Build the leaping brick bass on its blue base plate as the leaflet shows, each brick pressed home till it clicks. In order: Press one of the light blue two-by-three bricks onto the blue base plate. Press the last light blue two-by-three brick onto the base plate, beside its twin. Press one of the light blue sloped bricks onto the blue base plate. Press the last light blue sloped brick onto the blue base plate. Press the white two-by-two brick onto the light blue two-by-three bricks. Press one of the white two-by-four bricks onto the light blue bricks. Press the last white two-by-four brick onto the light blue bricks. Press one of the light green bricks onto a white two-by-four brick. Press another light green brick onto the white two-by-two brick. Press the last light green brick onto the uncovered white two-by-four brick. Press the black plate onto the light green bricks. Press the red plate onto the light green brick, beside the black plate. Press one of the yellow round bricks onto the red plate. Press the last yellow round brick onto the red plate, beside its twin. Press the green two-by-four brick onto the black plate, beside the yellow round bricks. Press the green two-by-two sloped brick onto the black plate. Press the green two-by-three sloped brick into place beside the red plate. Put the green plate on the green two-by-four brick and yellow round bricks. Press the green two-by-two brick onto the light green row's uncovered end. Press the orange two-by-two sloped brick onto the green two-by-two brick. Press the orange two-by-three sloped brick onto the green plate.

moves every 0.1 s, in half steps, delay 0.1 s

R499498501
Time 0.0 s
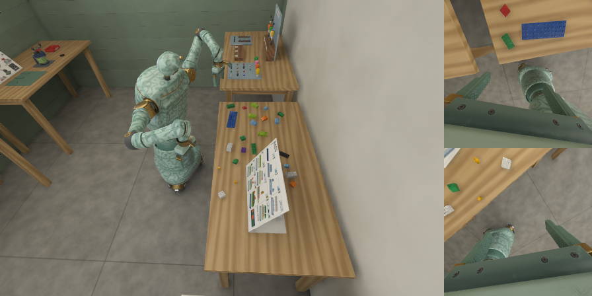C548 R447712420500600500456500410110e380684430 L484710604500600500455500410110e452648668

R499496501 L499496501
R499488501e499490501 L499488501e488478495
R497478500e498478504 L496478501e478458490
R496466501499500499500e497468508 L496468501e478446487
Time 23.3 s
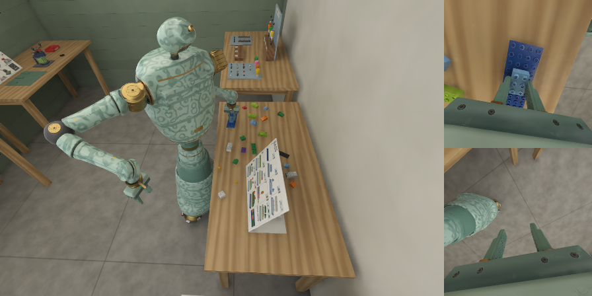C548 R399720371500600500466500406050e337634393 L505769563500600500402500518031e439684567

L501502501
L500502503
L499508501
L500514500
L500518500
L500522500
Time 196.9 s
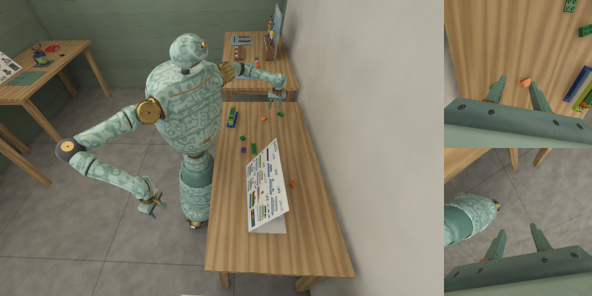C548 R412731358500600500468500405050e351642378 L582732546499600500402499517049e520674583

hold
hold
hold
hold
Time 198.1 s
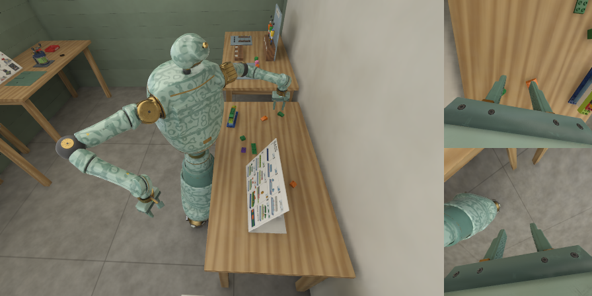C548 R410732360500600500466500406050e350642381 L588734549499600499400499510049e524675582

L555562595503426500500
L552570598501422499500
L547576595500422497500
L533578583500428497500
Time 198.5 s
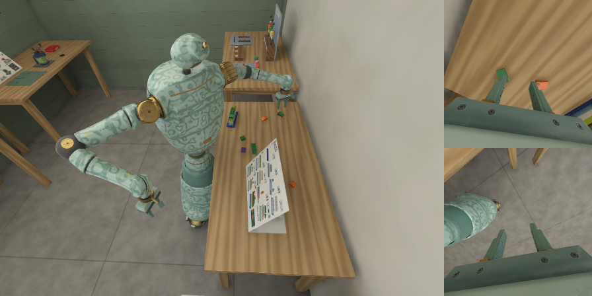C548 R410731360500600500466500406050e350642381 L599746568499600500409499459049e529678578

L520576568500436497500
L509562540503458497500
L503544519503480497500
L501522504
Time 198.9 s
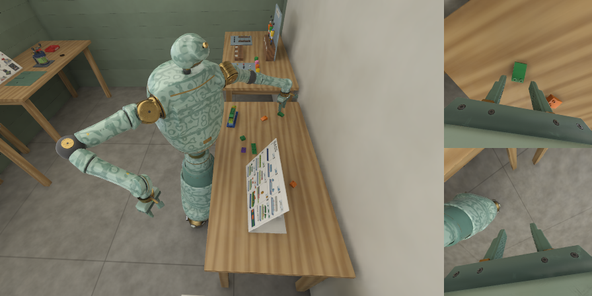C548 R411731360500600500466500406050e350642381 L603761581499600499434499424049e536683571

L500508503
hold
hold
L490506498500502500500
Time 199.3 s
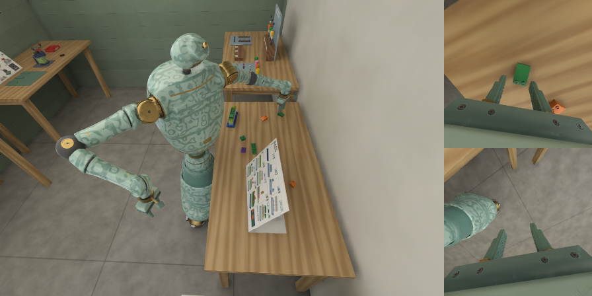C548 R410731360500600500466500406050e350642381 L603764582500600500436500423049e537684569

L482514498499504501500
L486526499
L496532501500502500500
L500528500
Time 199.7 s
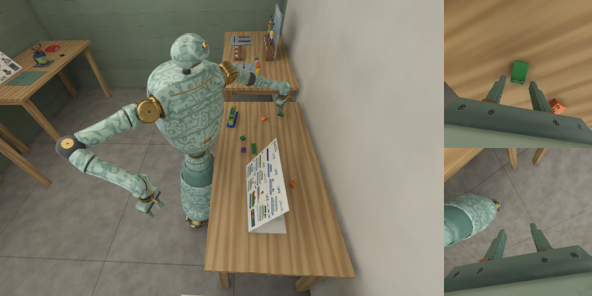C548 R410731360500600500466500406050e350642381 L601767582500600499435499424049e535685569

L500518500500500500460
L499508501500500500460
L499502501500500500460
L500500500500500500490
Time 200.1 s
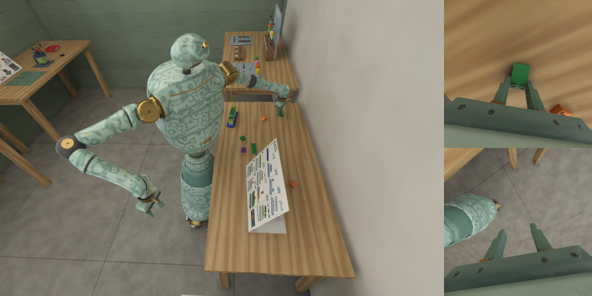C548 R410731360500600500466500406050e350642381 L601772582500600499435499424031e537687567

L500498500500500500490
L500482500500500500490
L500460497500496500500
L500438494501482499500
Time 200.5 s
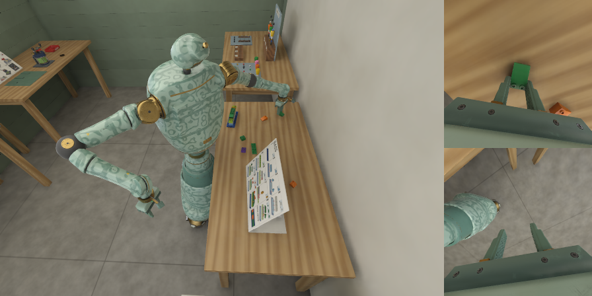C548 R411731360500600500466500406050e350642381 L601769582500600500435500424031e536687568

L502426493504464496500e474476534
L502432496509444492500
L499444501514432485500
L492456509515430481500
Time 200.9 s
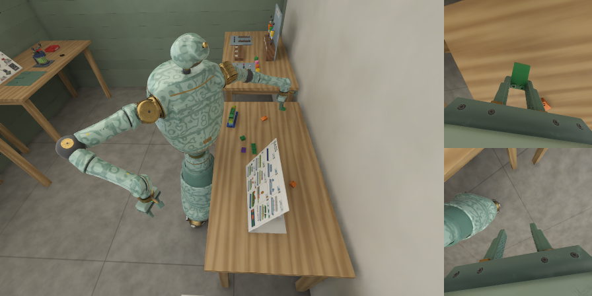C548 R410731360500600500466500406050e350642381 L602756581504600506460507408031e531682575

L486464515514436480500
L486474515511452485500
L489484512505470490500
L495492507502484496500
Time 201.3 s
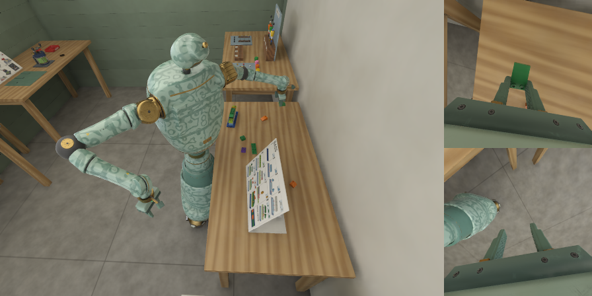C548 R410732360500600500466500406050e350642381 L599749584512598519501519402031e523680580

L498498504
hold
hold
hold
B504495505
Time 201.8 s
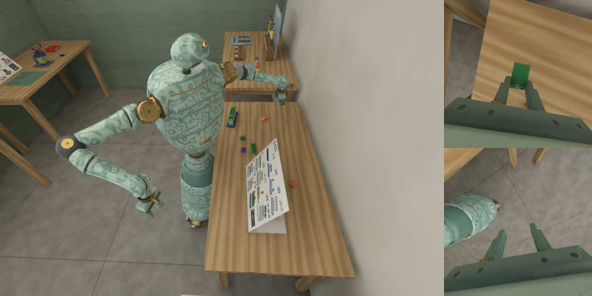C548 R410731360500600500466500406050e350642381 L599748584512597520505519402031e522680580

B510487513
B518477522
B525469529
B531462535
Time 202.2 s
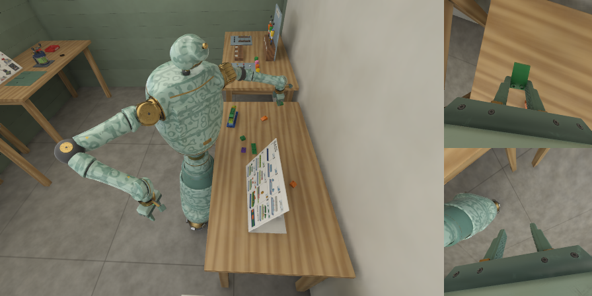C548 R413731356500600500468500405050e352642372 L596749584511597519508519402031e518680576

B535458540
B536456542
B536456542
B534459539
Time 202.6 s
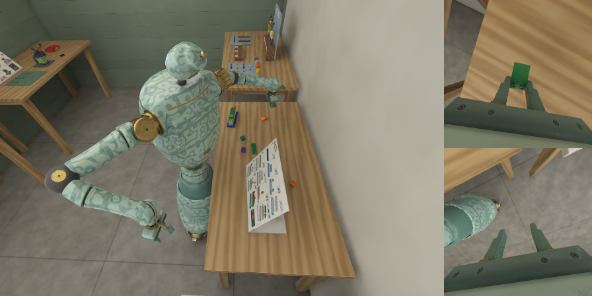C548 R425731329500600500480500402050e362642341 L579748578509597521519519404031e504680562

B530463535
B524470528
B517478520
B509488511
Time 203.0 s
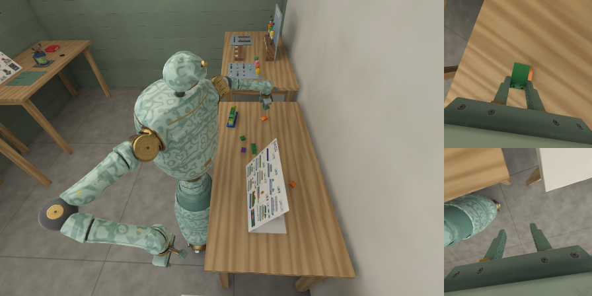C548 R438732307500600500490500401050e374642313 L566748571507597522529519406031e493680548

hold
hold
hold
hold
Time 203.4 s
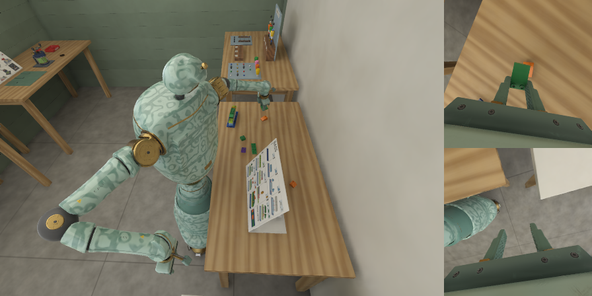C548 R441732304500600500492500400050e377642308 L564748570507597522531519407031e491680546

hold
L483496505500498500500
L467496514499492501500
L454494520499476501500
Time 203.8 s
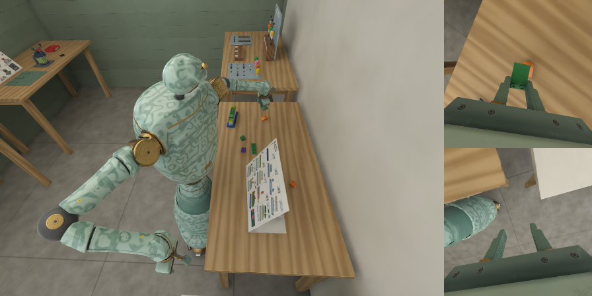C548 R441732304500600500492500400050e377642308 L563748570506597522531519407031e490680546

L443490524497456503500
L426480531500440503500e459502499
L404474540499432501500e442510492
L389472540492430497500e428524479
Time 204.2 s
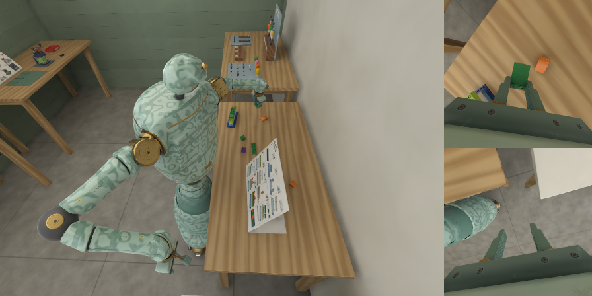C548 R441732304500600500492500400050e377642308 L551746575499598522555519419031e483679546

L379476535485430492500e421522474
L375486528479434489500e416512475
L380496524477438486500e424514471
L398510518481450488500e444526464
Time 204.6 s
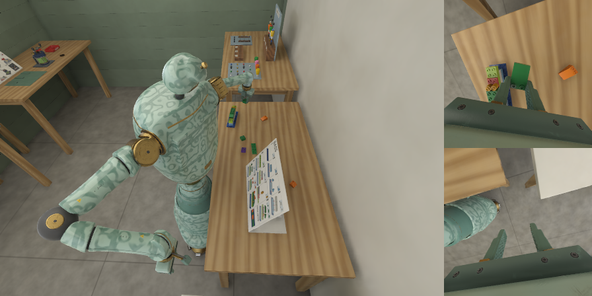C548 R441732304500600500492500400050e377642308 L527741582495599511588509454031e466683542

L421522511488462492500e464526468
L456530505495480497500e484520479
L484530503e499518487
L499520501e506512495
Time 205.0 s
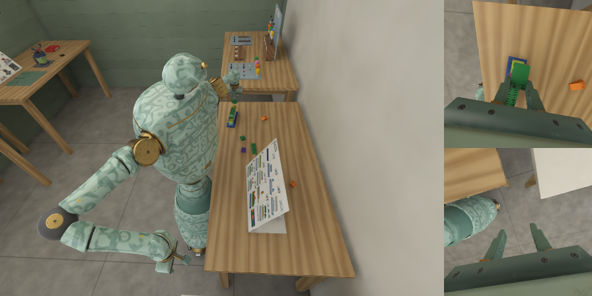C548 R441731304500600500492500400050e377642308 L510745585501600500598499480031e457687536

L501508499501500501500e503504500
hold
hold
hold
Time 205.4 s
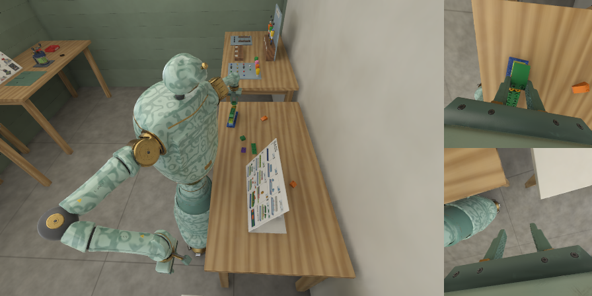C548 R441732304500600500492500400050e377642308 L510747585500600500598500480031e458689535

hold
L498512494
L496522490
L496524490
L499518493
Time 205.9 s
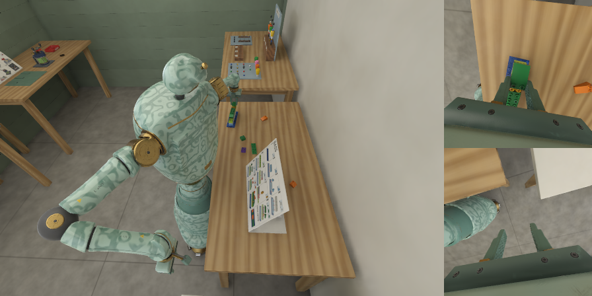C548 R441731304500600500492500400050e377642308 L510750584500600500598500480031e458690534

L499514496
L499510499
L499506501
L499506501
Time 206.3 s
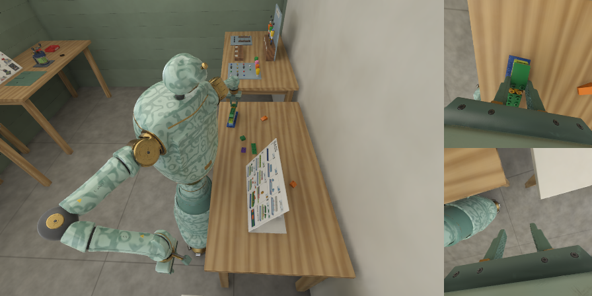C548 R441731304500600500492500400050e377642308 L510753583500600500598500480031e458692533

L499510501
L500514500
L500514500
L500514500
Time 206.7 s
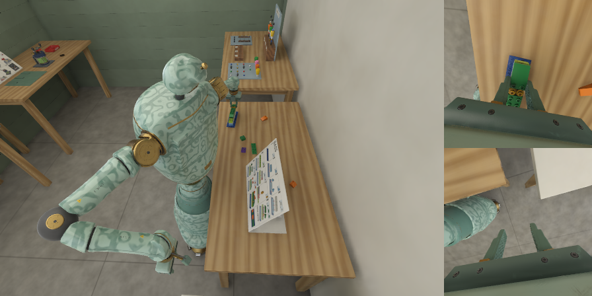C548 R441732304500600500492500400050e377642308 L509754583500600500598500480031e458692533

hold
hold
L500508500
L500504500
L500502500
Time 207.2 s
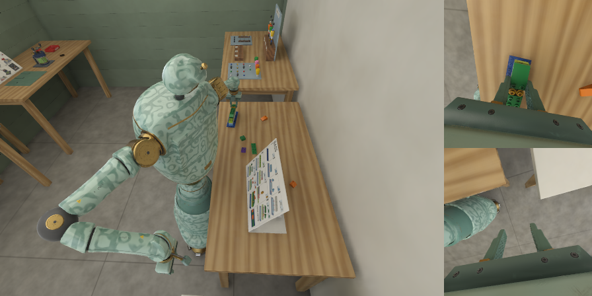C548 R441732304500600500492500400050e377642308 L509754583500600501598501480031e458692533

hold
hold
L500502500499500499514
hold
hold
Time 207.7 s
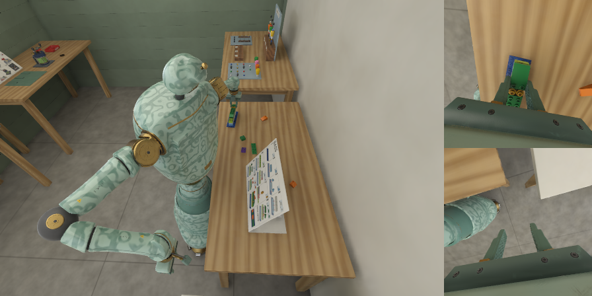C548 R441732304500600500492500400050e377642308 L509754583500600500598500480035e458692533

hold
L500490500500500500504
L500474500
L506458492500506500500
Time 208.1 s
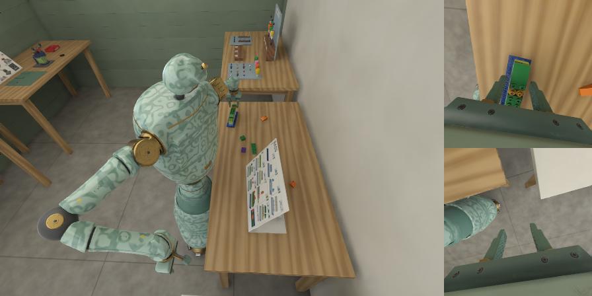C548 R441731304500600500492500400050e377642308 L509754583500600500598500480049e458692533

L520444474500516500500e488482508
L538448450500532500500e491486505
L557470420501552501500e500498500
L565496402501566501500e509512495
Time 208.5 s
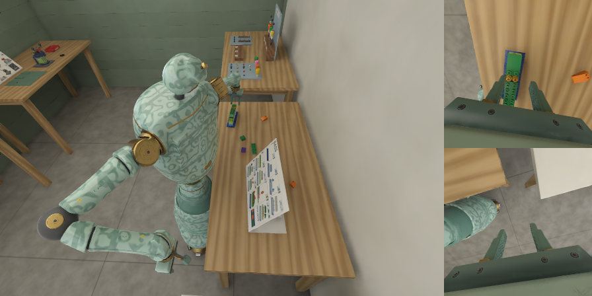C548 R441731304500600500492500400050e377642308 L513744578501600500595500469049e456688534

L567512395501572501500e516522491
L560518393501574501500e519524491
L553522394504574502500e519524488
L544522396504574502500e519522488
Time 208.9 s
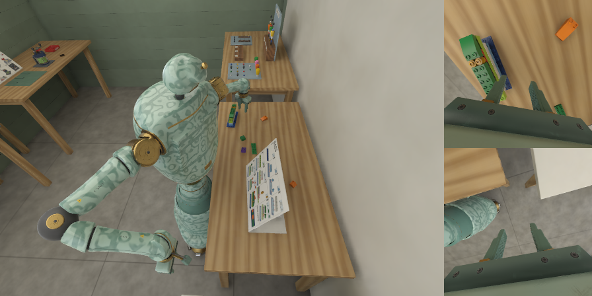C548 R441732304500600500492500400050e377642308 L525744560500600502574501432049e458692533

L537522397503574503500e520520490
L531522400501574504500e522520491
L527520404501572504500e523518493
L523518405500572503500e524516494
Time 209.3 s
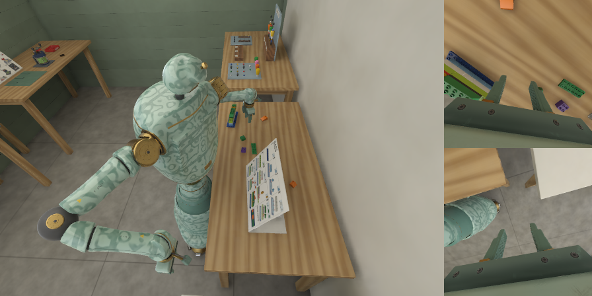C548 R441732304500600500492500400050e377642308 L535749536500600505522505403049e462696531

L517518407500574503500e524514494
L515518412498574504500e526512496
L513516416497572503500e530510497
L512516420497572503500e530510497
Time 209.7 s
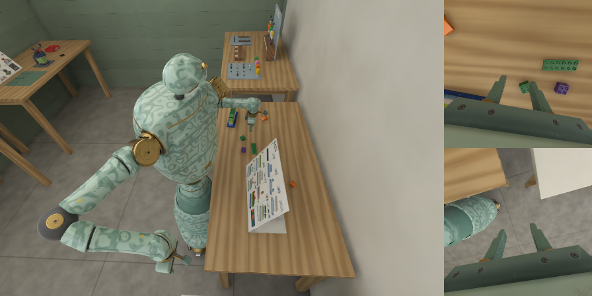C548 R441731304500600500492500400050e377642308 L539753517500600505470505405049e468699530

L509516425497572503500e531510499
L507514432497572503500e531508499
L506514441496572501500e530504500
L506514449496574501500e527502503
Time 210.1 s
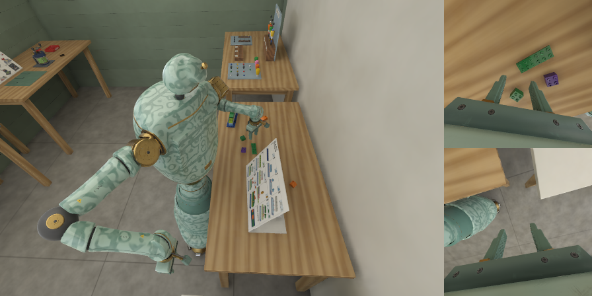C548 R441732304500600500492500400050e377642308 L541756501500600503426502433049e475701529

L507514459496574501500e527500503
L505516469497570500500e522498504
L504516480497562500500e517496504
L502520487500546500500
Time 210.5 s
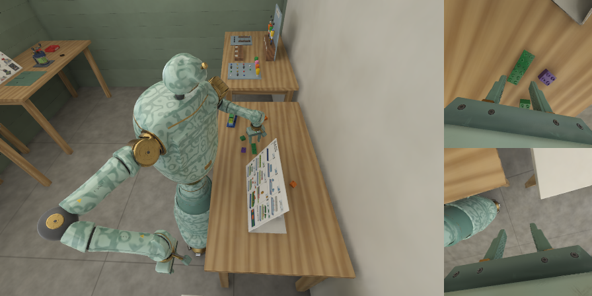C548 R441731304500600500492500400050e377642308 L542760492500600501402500479049e480701530

L502522496500526500500
L500520500500512500500
L500510500
hold
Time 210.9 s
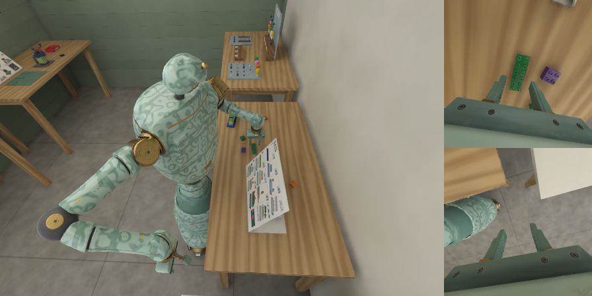C548 R441732304500600500492500400050e377642308 L542764491500600500400500502049e482701530

L500500500
hold
L497504500499498499500
L497508497499496499500
L497520497
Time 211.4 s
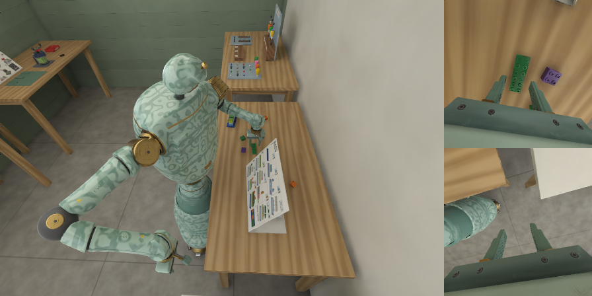C548 R441731304500600500492500400050e377642308 L542765490500600500400500502049e481702529

L499536499
L500540500
L500528500
L500512500500500500460
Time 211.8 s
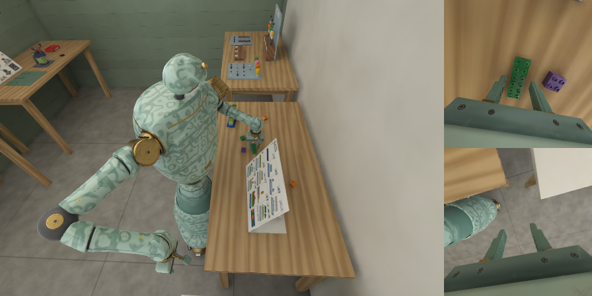C548 R441732304500600500492500400050e377642308 L542771490500600500400500501049e480704527

L500504500500500500460
L500500500500500500460
hold
L500490500
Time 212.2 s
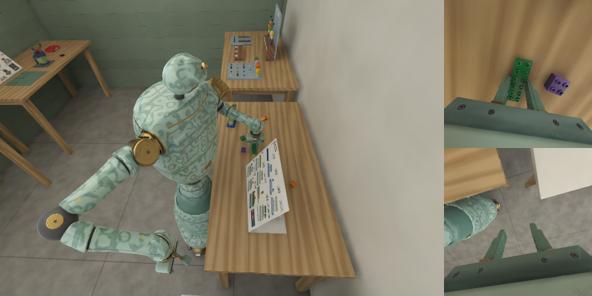C548 R441732304500600500492500400050e377642308 L542773490500600500400500501031e480704526

L499472499e497496505
L498458504500488500500e495494507
L498452510500468500500e491494505
L498454518500448500500e487494503
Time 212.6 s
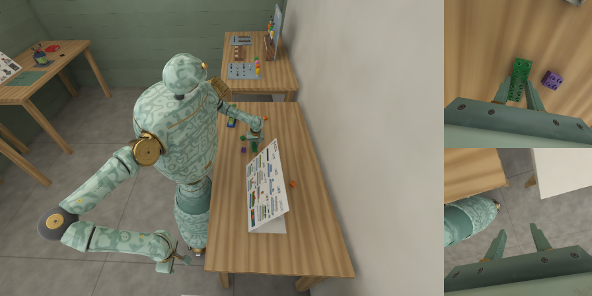C548 R441732304500600500492500400050e377642308 L542767490500600500400500495031e480703527

L496458528499432501500e480496502
L492464536499424501500e476498500
L491468541500422500500e473496500
L489470548500422500500e470492503
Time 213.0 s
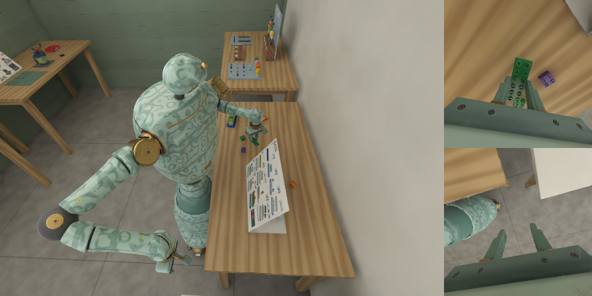C548 R441732304500600500492500400050e377642308 L541758496501600499414500448031e476702528

L487470554500422500500e469490504
L482472561501422501500e466488504
L479474567500420500500e464484505
L476472575500420500500e460482506
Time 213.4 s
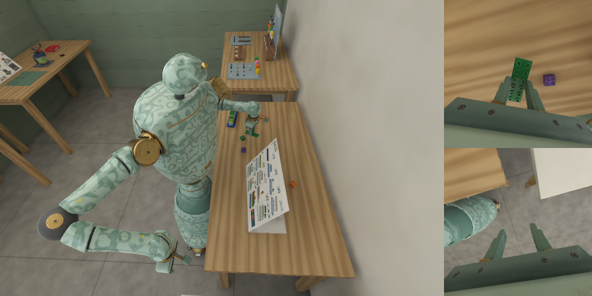C548 R441731304500600500492500400050e377642308 L538752508501600500455501411031e469700529

L472472583500422500500e460480506
L471472590500422500500
L468474596500422500500
L464476601500422500500e464474508
